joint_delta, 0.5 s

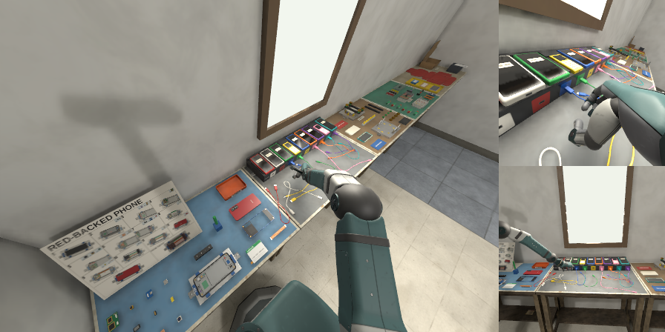R joints -44 65 74 -3 37, 568 534 48, -10 41 -91, 97 26 2, 12, tips 18 28 106, 17 66 107, 6 44 74. Torso joints 698. Base. Head 52 50. Camera -13 234 825, 40 51 -77, 79 -62 0

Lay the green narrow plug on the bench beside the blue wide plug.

R500500500500500499t500500500i500501500m500500500 B572500502
